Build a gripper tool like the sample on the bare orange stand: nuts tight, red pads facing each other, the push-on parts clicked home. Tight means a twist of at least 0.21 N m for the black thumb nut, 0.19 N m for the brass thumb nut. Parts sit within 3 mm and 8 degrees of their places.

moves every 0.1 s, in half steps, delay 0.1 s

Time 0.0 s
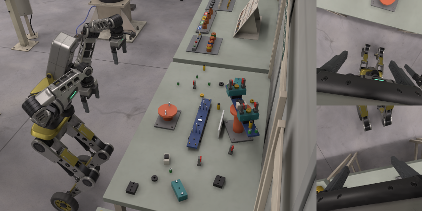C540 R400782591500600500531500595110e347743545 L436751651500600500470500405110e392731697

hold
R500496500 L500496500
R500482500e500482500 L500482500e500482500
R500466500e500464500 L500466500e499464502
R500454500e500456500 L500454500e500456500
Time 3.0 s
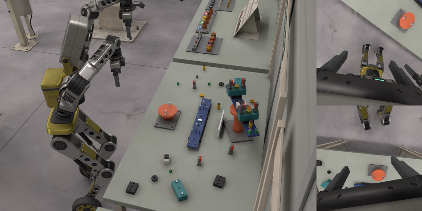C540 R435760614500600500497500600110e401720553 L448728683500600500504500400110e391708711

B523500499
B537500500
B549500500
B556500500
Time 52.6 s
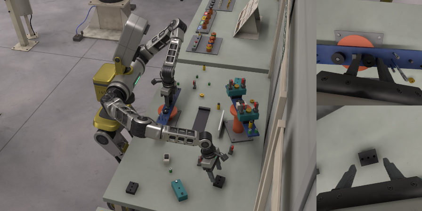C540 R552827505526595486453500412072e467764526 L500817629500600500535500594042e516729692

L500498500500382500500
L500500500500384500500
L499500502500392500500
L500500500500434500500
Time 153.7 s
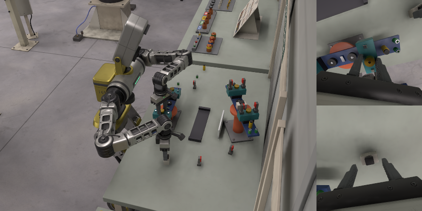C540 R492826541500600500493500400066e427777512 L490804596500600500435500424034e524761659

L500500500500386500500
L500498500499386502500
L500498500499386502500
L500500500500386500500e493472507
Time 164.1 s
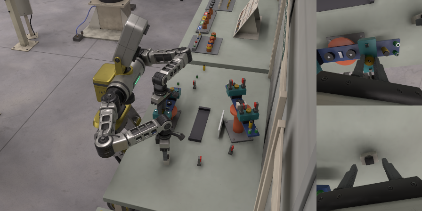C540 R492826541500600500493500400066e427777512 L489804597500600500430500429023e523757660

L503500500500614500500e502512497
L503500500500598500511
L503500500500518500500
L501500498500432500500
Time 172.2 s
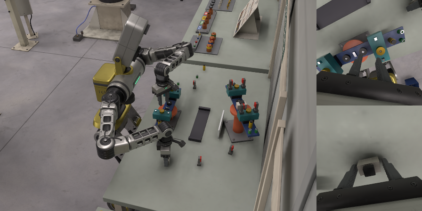C540 R493838541500600500493500400066e427779512 L494794611499600501421500439034e527752674

R500500500500500500460 L535486619505480503500e522506621
R500498500500500500460 L538492623507480505500e506498630
R500498500500500500490 L536498622507478505500e491494636
R500496500500500500490 L534504620505478503500e482508635
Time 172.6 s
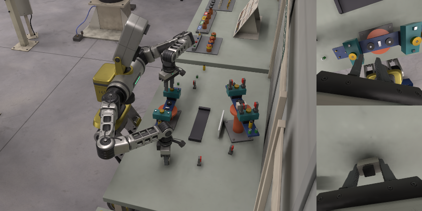C540 R493838540499600500493500400050e427779512 L501792634497600503430500429031e529752695

R500480503500500500490 L534510620505478503500e475526632
R501456508498496499500 L535516623507478505500e464538629
R502426528500488500500 L533522622504478505500
R503406554500476500500 L530530620504478505500
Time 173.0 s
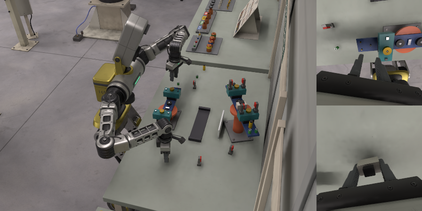C540 R493831542500600500495500400050e427778512 L509794661493600504443500418031e523756724

R504404577500462500500 L528540619505478503500
R506412591499452502500 L526548615505478503500
R507422601500448503500e585460519 L524560608504478505500
R506430608502446501500 L518574599504478505500
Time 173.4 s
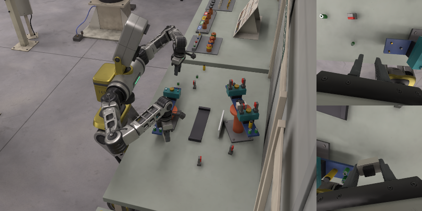C540 R494808563500600500530500405050e444770514 L515806689488599504459499409031e502771753

R505438614502446501500 L509586583504480505500
R505446617502448501500e593444552 L503590564505484503500
R507456621500448500500e589438564 L499574539502490501500
R508468623500448500500e592450578 L496550519500496500500
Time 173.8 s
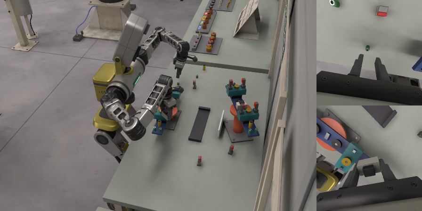C540 R495797585499600499562500422050e460762522 L516822702484599505470500405031e489776760

R508488626503448500500 L497526508
R508508623503448500500
R506544605502450501500
R505574580502456501500
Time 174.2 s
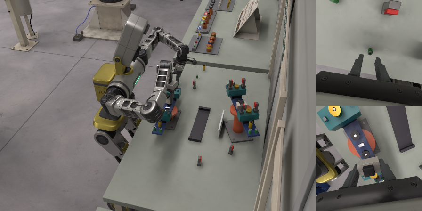C540 R497796612500600499588500452050e480754541 L516827704485599504471500404031e485777762

R505574545503472500500
R503554517504488498500
R500530503501496498500
hold
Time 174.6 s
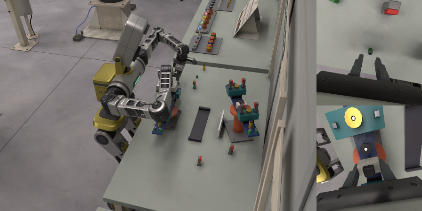C540 R497810621500600500595500469050e488761549 L516827704485599504471500404031e485777762

hold
hold
R500510497 L502518497
R498520496502502501500 L503536495500502500500
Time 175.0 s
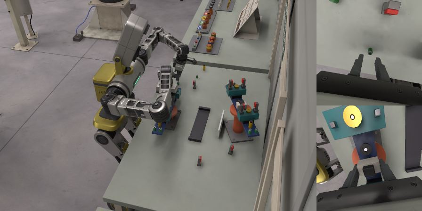C540 R497811621500600500595500469050e488762550 L516827703485599504471500404031e485777762

R498522499 L501544498
R500518500 L497542500
R500514500 L496530502
R500512500 L497516500
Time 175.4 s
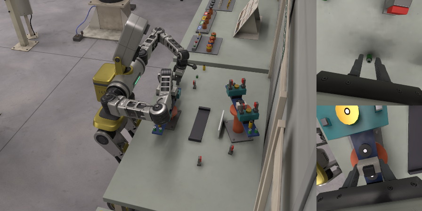C540 R497815620499600500595501469050e488765549 L516837703485599505470500405031e486777762

R500506500
L500502500
hold
hold
R500508500
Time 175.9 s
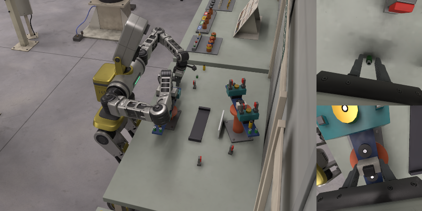C540 R497816620499600500595501469050e488766549 L516838703485599505470500405031e486777762

R500516500
R500520500
R500526500
R500526500
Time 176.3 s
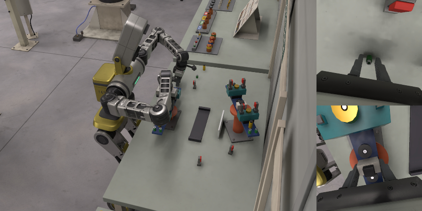C540 R497817620500600500595500469050e488766548 L515838703485599505470500405031e486777762

L502500501502500501469
R502514501
R500504500 L503500500
R500502500
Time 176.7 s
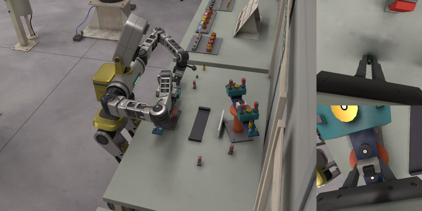C540 R497817620500600500595500469050e488766548 L516838703484599505470500405014e486777761

R502502501499500502510 L501496498
R502502501499500502509 L498480499
R502498501 L499458494
R498480499 L496426475
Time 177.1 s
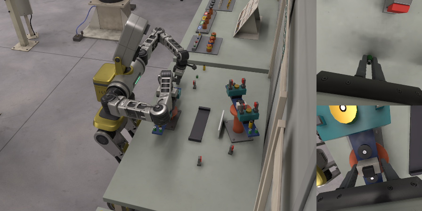C540 R497817620499600500595501469059e488766549 L516835703485599505470500404014e486777761

R498458499 L489404450
R502432497e491460499 L481410423500502500500
R504416491500502500500e485452497 L478430400e601472437
R519430457500512500500e471470469 L474452385e611464417
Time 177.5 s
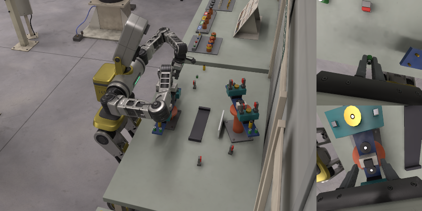C540 R497806620499600500595501469059e487761549 L513816690485599505470500405014e496775756

R534458418500522500479e458492443 L474470385e599468406
R543486395500538500500 L478488408e571478421
R548506389500550500500 L486500441
R549516387500556500500 L493504473
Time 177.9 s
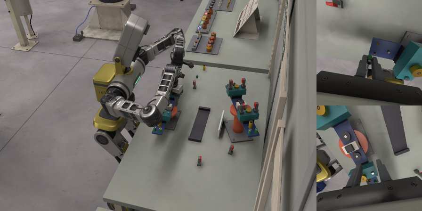C540 R505798601499600500585501448038e479758538 L508810668485599506469501405014e517768738

R547522386500556500500 L497504490499500502500
R546528388498556499500
R545532389498558499500 L500500500
R546536391498556499500
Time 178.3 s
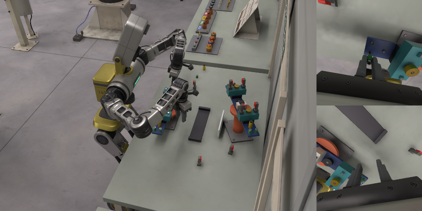C540 R515803576499600501556501417038e467763527 L507811666484599505470500405014e519768735

R546538391497556500500
R545540392497556500500
R546544395498556499500
R543550398498554499500e493514495
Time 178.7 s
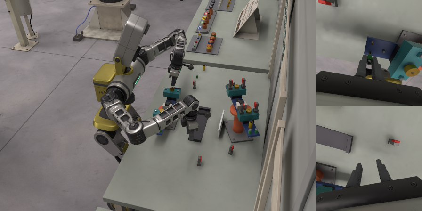C540 R525812552499600500515501401038e461768522 L507811666485599505470500405014e519768735

R540552406498546499500
R532542432498530499500
R519532460498514499500
R509516484
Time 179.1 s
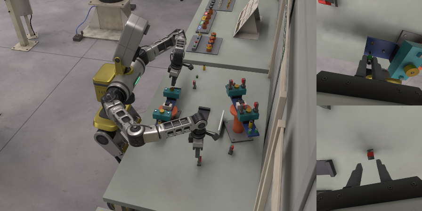C540 R532822534499600501486500401038e462772522 L507811666485599505470500405014e519768735

hold
R502500501
hold
R503504500 L500502500
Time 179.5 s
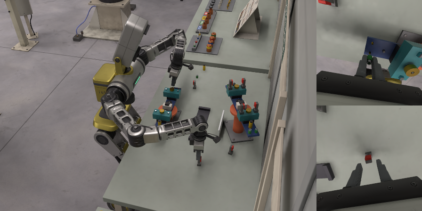C540 R533823533499600500485500401038e462773522 L507811666484599505470500405014e519768735

R504524501500502500500 L498510499
R506548502 L497520500
R504562501500502500500 L497522500
R503562500 L500518500
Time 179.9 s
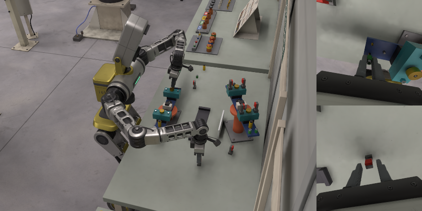C540 R534830533499600500484500401038e463775522 L507814666484599505469500405014e519769735

R501544498 L500514500
R500524500 L500510500
R500510500 L500506500
hold
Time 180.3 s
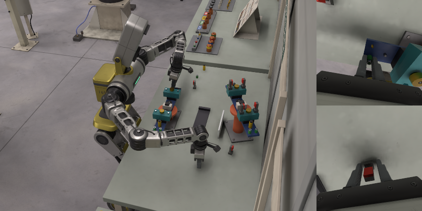C540 R534839533499600500484500401038e463779522 L507816666484599505470500405014e520771735

R500500500
hold
R500500500500500500462 L500502500
L500508500
R500500500 L500516500
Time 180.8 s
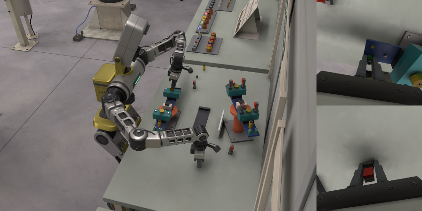C540 R534839533499600500484500401021e463779522 L507817666484599505470500405014e520771735

L500520500
R500498500 L500526500
R502482501 L500526500
R499460504 L500520500
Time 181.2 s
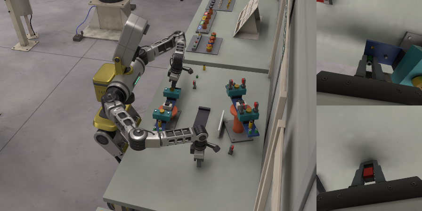C540 R534838533499600500484500401021e463779522 L507818666485599505470500405015e519772735

R488430516500502500500 L500508500
R477406533 L500498500
R461402551500504500500 L500496500
R447412568500506500500 L500496500500500500510
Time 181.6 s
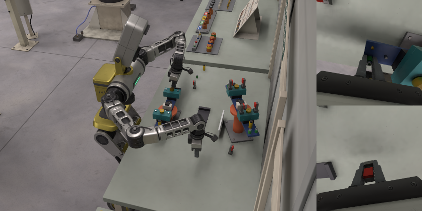C540 R530822538500600500482500402021e461774521 L507818666485599505470500405014e519772735

R437424578502506501500e479466492 L500494500
R432436584500506503500e483468496 L500492500
R430446588500506503500e488472499 L500482500
R428454591502506501500e493474503 L502466504
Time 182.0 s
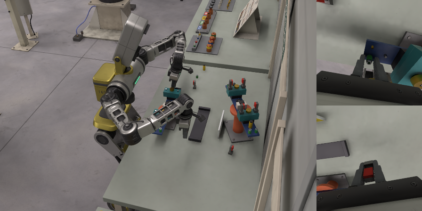C540 R516806555500600499478499402021e456766519 L507817666484599505470500405024e519771735

R425460594502506501500 L519460526498498499500
R423466597500506503500 L539466552500492497500
R422474599500506503500 L557484578500482497500
R422482599502506501500 L569502593499474494512
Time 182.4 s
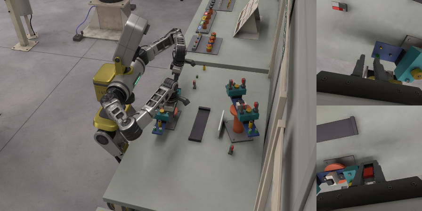C540 R500797576500600499473499404021e456760521 L513809674486599504474500403024e515770741

R423492597503506502500 L573516601500470493500
R429504589 L574520602500468493500
R448512566502502501500e531474529 L575524601502466494500
R467516543502502501500e519480521 L575526601503466492500
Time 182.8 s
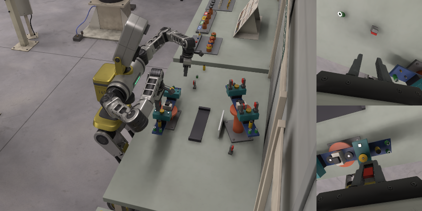C540 R484796595500600499470499404021e463754526 L529812696489599500497499400036e499774755

R485510521e510492510 L574528600501466491500
R495504507 L574528600501466491500
L575528601503466492500
L575528601505466493500
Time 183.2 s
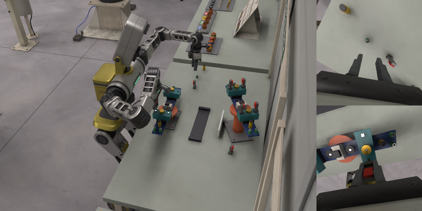C540 R481798599499600500470500405021e465751529 L545818718494600498523500403036e490776760

L574526600505468493500
L568524591503474492500
L552518569502484494500
L535512544502492497500
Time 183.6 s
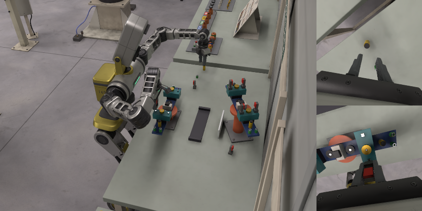C540 R481798599499600500470500405021e465751529 L560823739499600499544500410036e491776759

L518506520
hold
hold
hold
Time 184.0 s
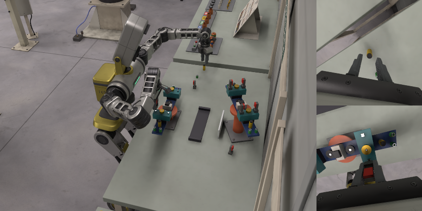C540 R481798599499600500470500405021e465751529 L563824743499600500546500411036e493777758

R500510500 L500518497
R500520500498500499500 L500536497
R500522500 L498544499
R502518501 L498542499
